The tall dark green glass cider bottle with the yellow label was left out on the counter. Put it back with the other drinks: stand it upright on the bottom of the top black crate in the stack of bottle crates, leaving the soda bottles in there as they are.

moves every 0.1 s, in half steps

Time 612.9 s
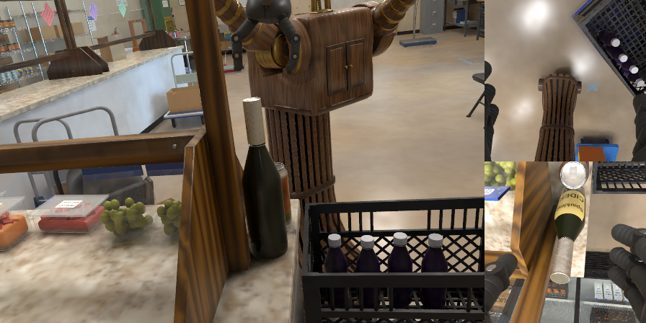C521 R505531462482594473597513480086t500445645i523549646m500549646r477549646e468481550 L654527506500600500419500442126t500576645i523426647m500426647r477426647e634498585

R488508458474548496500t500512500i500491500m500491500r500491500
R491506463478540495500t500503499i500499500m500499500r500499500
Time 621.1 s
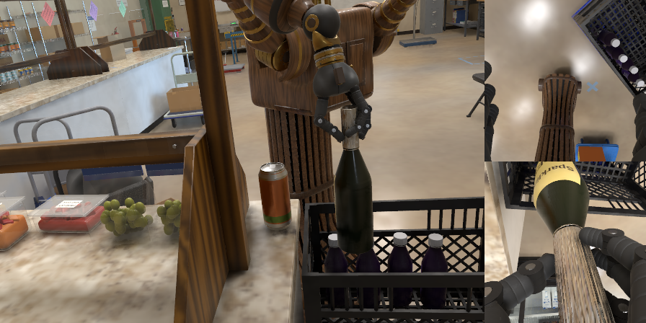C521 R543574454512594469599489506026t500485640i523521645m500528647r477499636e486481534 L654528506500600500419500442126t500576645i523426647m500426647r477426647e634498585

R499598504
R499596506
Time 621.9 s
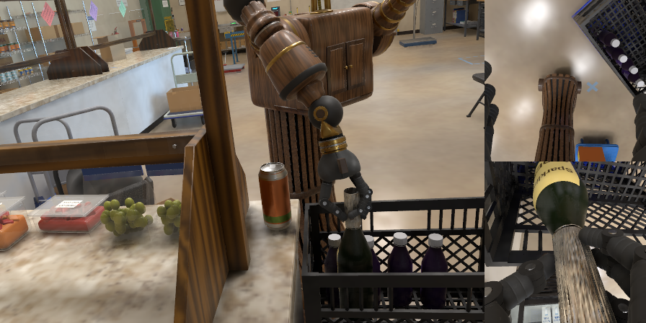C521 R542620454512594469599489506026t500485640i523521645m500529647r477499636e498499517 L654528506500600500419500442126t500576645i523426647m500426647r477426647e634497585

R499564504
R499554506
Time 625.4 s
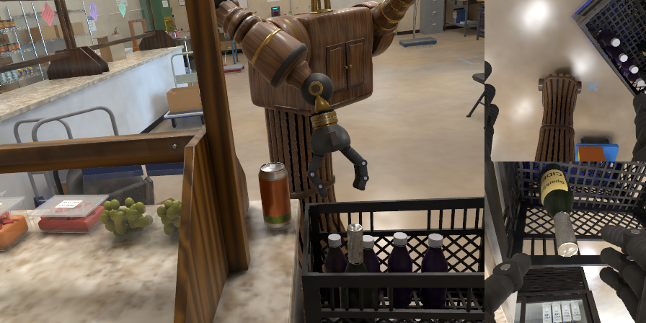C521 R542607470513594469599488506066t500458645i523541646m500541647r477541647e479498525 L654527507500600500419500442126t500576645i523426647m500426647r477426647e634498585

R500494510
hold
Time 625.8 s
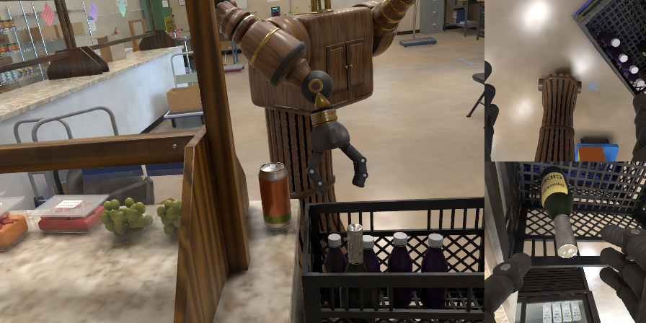C521 R542606472513594469599489506066t500458645i523541646m500541647r477541647e478498526 L654528506500600500419500442126t500576645i523426647m500426647r477426647e634498585

hold
hold
R498502499
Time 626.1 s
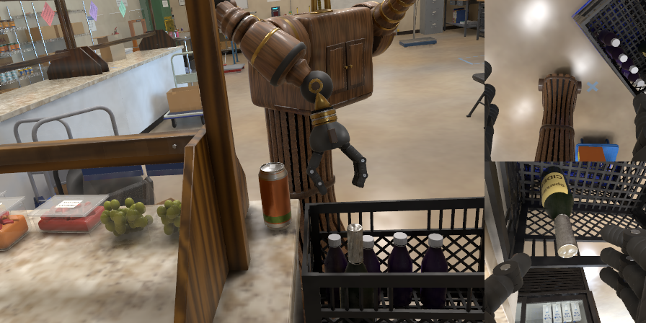C521 R542606472513594469599489506066t500458645i523541646m500541647r477541647e478498526 L654527506500600500419500442126t500576645i523426647m500426647r477426647e634498585

R497502497
hold
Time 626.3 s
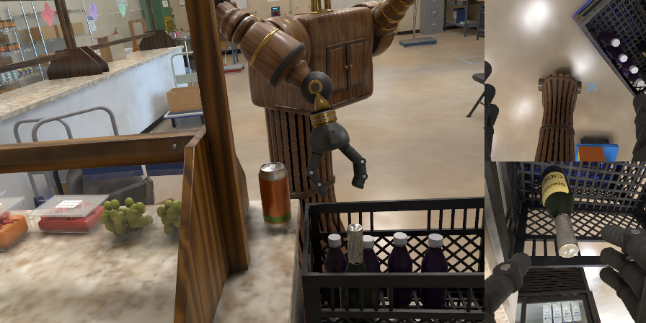C521 R541607471513594469599489506066t500458645i523541646m500541647r477541647e478498526 L654527506500600500419500442126t500576645i523426647m500426647r477426647e634498585

hold
R500500502
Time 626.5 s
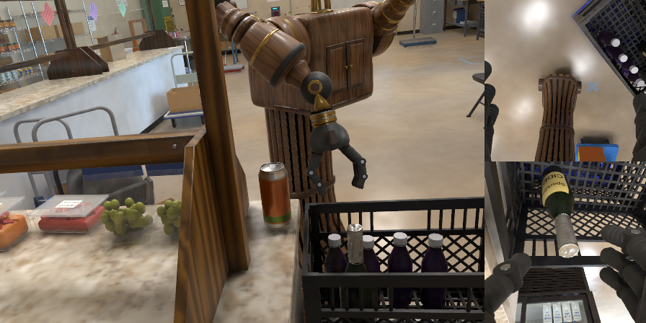C521 R541607471513594469599489506066t500458645i523541646m500541647r477541647e478498526 L654527506500600500419500442126t500576645i523426647m500426647r477426647e634498585

hold
hold
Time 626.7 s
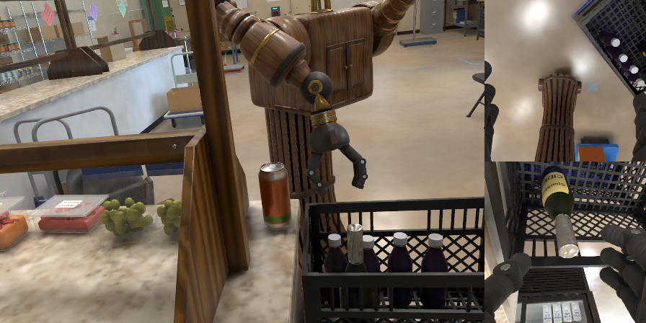C521 R541607471513594469599489506066t500458645i523541646m500541647r477541647e478498526 L654527506500600500419500442126t500576645i523426647m500426647r477426647e634498585

hold
hold
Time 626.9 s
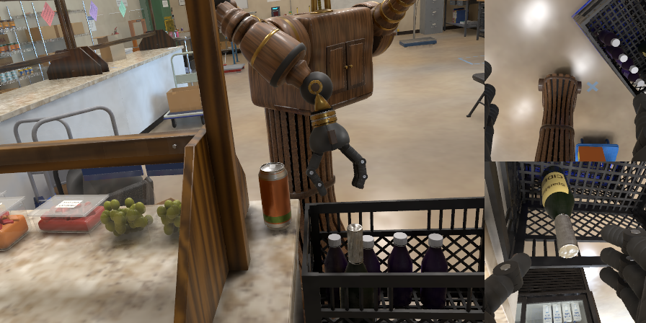C521 R541607471513594469599489506066t500458645i523541646m500541647r477541647e478498526 L654527506500600500419500442126t500576645i523426647m500426647r477426647e634498585

hold
hold
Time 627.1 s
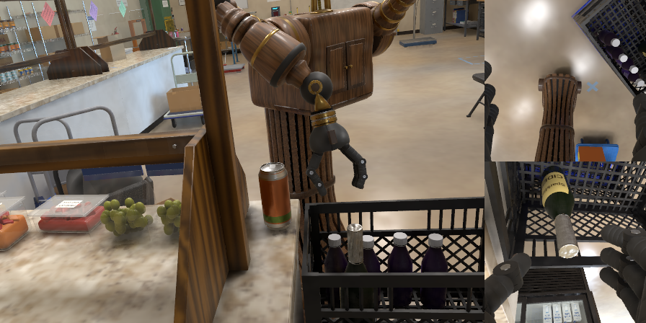C521 R541607471513594469599489506066t500458645i523541646m500541647r477541647e478498526 L654528506500600500419500442126t500576645i523426647m500426647r477426647e634498585

done
